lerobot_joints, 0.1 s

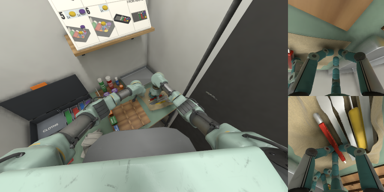R joints 42 8 -38 59 63 -106 -83, 571 -136 817, 4 2 -100, -80 59 -2, 12, tips 0 -14 145, 15 8 146, -11 4 144. L joints 50 1 -72 52 48 -61 -24, 632 -35 819, 46 -17 -87, 16 98 -11, 14, tips 0 15 146, 13 -8 147, -13 -7 147. Torso joints 509. Base. Head -5 55. Camera 98 -7 1532, 57 -5 -82, -9 -100 0
{"right_j1.pos": 42.1, "right_j2.pos": 8.2, "right_j3.pos": -38.1, "right_j4.pos": 58.5, "right_j5.pos": 63.3, "right_j6.pos": -106.5, "right_j7.pos": -83.2, "right_grip.pos": 9, "right_thumb_x.pos": 0.0, "right_thumb_y.pos": -14.1, "right_thumb_z.pos": 144.6, "right_index_x.pos": 14.8, "right_index_y.pos": 8.0, "right_index_z.pos": 145.9, "right_middle_x.pos": -11.0, "right_middle_y.pos": 3.5, "right_middle_z.pos": 143.8, "left_j1.pos": 50.4, "left_j2.pos": 0.9, "left_j3.pos": -72.3, "left_j4.pos": 51.9, "left_j5.pos": 47.9, "left_j6.pos": -61.1, "left_j7.pos": -24.2, "left_grip.pos": 10, "left_thumb_x.pos": 0.0, "left_thumb_y.pos": 15.3, "left_thumb_z.pos": 146.5, "left_index_x.pos": 12.9, "left_index_y.pos": -7.5, "left_index_z.pos": 146.7, "left_middle_x.pos": -12.8, "left_middle_y.pos": -7.5, "left_middle_z.pos": 146.8, "t1.pos": 508.7, "forward.pos": 0.0, "left.pos": 0.0, "turn_left.pos": 0.0, "pan.pos": -5.0, "tilt.pos": 54.9}

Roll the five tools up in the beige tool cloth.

{"right_j1.pos": 41.9, "right_j2.pos": 8.5, "right_j3.pos": -37.9, "right_j4.pos": 59.3, "right_j5.pos": 63.7, "right_j6.pos": -107.2, "right_j7.pos": -82.7, "right_grip.pos": 0, "right_thumb_x.pos": 0.0, "right_thumb_y.pos": -9.4, "right_thumb_z.pos": 142.6, "right_index_x.pos": 4.8, "right_index_y.pos": 0.3, "right_index_z.pos": 140.0, "right_middle_x.pos": -5.0, "right_middle_y.pos": 4.3, "right_middle_z.pos": 141.7, "left_j1.pos": 50.3, "left_j2.pos": 0.8, "left_j3.pos": -72.5, "left_j4.pos": 51.0, "left_j5.pos": 47.7, "left_j6.pos": -60.7, "left_j7.pos": -24.5, "left_grip.pos": 13, "left_thumb_x.pos": 0.0, "left_thumb_y.pos": 15.1, "left_thumb_z.pos": 146.9, "left_index_x.pos": 21.0, "left_index_y.pos": -6.3, "left_index_z.pos": 149.5, "left_middle_x.pos": -13.5, "left_middle_y.pos": -7.5, "left_middle_z.pos": 146.4, "t1.pos": 508.6, "forward.pos": -0.1, "left.pos": 0.1, "turn_left.pos": 0.0, "pan.pos": -5.0, "tilt.pos": 54.9}
